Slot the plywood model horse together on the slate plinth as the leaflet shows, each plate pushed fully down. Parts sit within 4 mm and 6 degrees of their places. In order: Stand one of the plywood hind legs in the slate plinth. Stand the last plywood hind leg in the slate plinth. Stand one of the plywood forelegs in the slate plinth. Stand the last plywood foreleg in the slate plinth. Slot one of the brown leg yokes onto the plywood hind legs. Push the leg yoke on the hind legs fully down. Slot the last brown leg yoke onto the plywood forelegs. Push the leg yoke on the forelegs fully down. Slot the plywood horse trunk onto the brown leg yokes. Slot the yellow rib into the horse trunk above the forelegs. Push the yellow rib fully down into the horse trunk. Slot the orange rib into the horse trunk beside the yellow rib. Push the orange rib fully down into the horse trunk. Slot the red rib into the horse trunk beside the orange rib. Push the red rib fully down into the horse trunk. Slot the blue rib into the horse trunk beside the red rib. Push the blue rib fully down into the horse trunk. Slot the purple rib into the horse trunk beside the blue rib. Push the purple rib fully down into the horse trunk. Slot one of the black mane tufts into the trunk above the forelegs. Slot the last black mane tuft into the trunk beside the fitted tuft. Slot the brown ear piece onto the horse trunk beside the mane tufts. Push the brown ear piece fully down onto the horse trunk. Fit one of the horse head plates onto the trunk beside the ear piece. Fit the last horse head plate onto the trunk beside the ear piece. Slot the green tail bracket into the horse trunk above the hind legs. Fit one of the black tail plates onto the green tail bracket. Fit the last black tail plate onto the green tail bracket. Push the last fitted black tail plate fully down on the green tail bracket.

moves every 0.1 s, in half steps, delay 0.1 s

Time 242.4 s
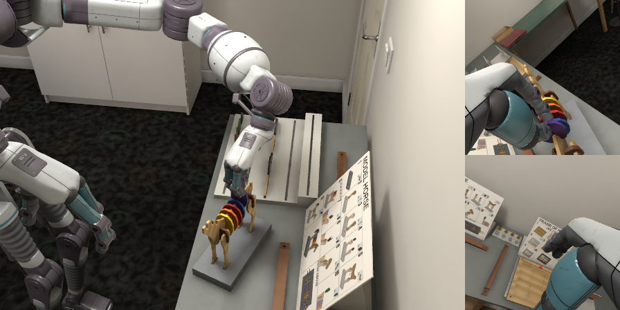C541 R432655387501600500595499469119t521486652i530630654m506630655e308654377 L503736493497600496549505587000t521452653i533432655m508432654e462670609

L502512500
L500512500
L500512500
L500508500
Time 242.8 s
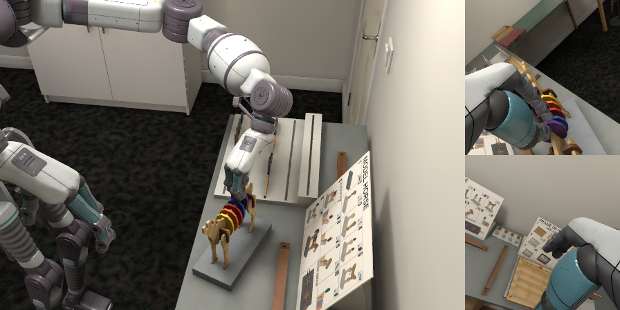C541 R432654387501600500595499469119t521486652i530630654m506630655e308654377 L504738493497600496549505587000t521452653i533432655m508432654e462672608

L500506500
L500506502
L500506502
hold
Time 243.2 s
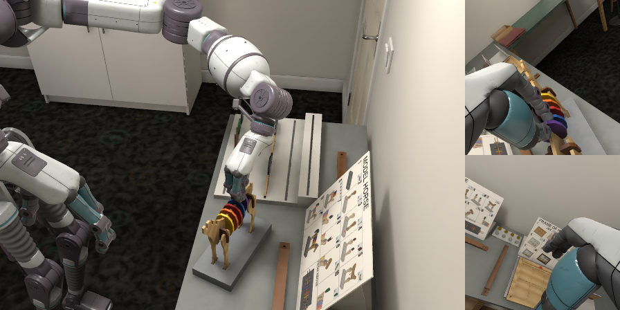C541 R432655387501600500595499469119t521486652i530630654m506630655e308654377 L504740493497600496549505587000t521452653i533432655m508432654e462673608

hold
Lt503478492i498512495m499510495
Lt501492498i499504499m500504499
Lt500501500i500499500m500499500
hold
L500502500i500499499
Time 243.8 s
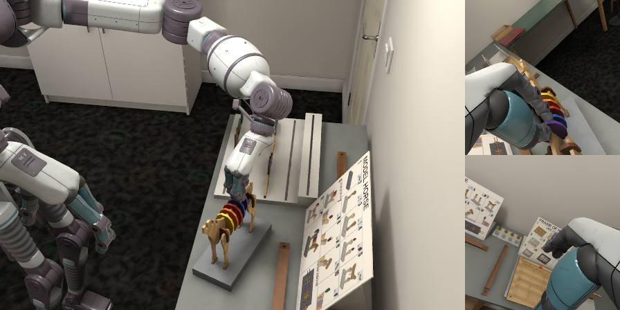C541 R432655387501600500595499469119t521486652i530630654m506630655e308654377 L504740493497600496549505587002t521453653i534431655m509431655e462673608

Lt500501500m500500499
Lt500503500i500498500m500498500
Lt500507500i499494500m500494500
Lt500508500i499493500m500493500
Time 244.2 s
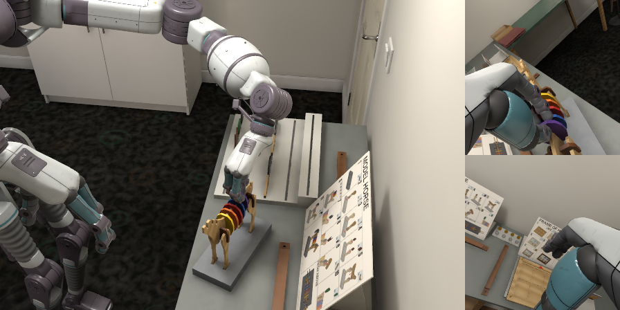C541 R432655387501600500595499469119t521486652i530630654m506630655e308654377 L504740493497600497549504587005t521454653i534429654m509429654e462673608

Lt500508500i500494500m500497500
Lt500506501
L500498498t500505501i501500500
L500494498i500502500
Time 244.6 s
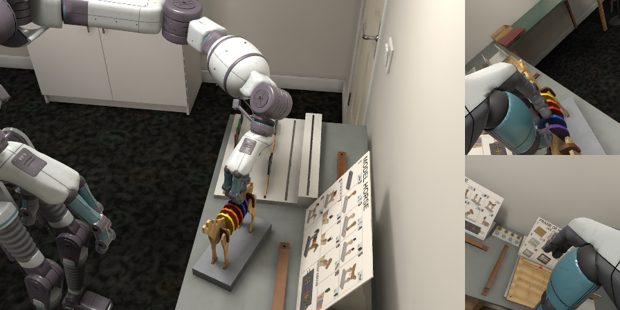C541 R432655387501600500595499469119t521486652i530630654m506630655e308654377 L504740493497600496549504587017t521461652i533422654m509424654e462673608

L500492494t501502501i500502500
L498492492t500498500
L496496488t500496500
L496498488
